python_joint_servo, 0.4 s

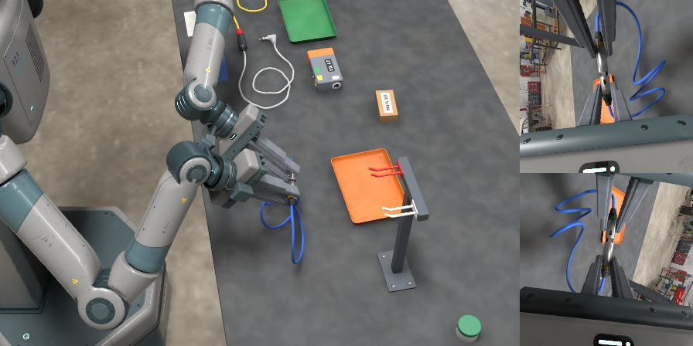R joints 34 28 -17 123 33 -94 -69, 683 -230 169, 72 21 -66, 64 16 75, 18. L joints 88 6 -102 103 28 -73 -156, 686 -154 150, 76 -29 -58, -64 -16 -75, 18. Torso joints 684. Camera 691 -1179 1429, -4 62 -78, 100 2 -4
right.servo_j([0.598, 0.495, -0.299, 2.154, 0.569, -1.639, -1.206])
right.gripper.move(0.018)
left.servo_j([1.528, 0.106, -1.784, 1.803, 0.494, -1.271, -2.715])
left.gripper.move(0.018)
torso.move(0.684)

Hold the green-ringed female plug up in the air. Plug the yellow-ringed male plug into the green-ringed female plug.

right.servo_j([0.600, 0.475, -0.321, 2.154, 0.550, -1.638, -1.195])
right.gripper.move(0.000)
left.servo_j([1.528, 0.105, -1.784, 1.802, 0.493, -1.265, -2.717])
left.gripper.move(0.000)
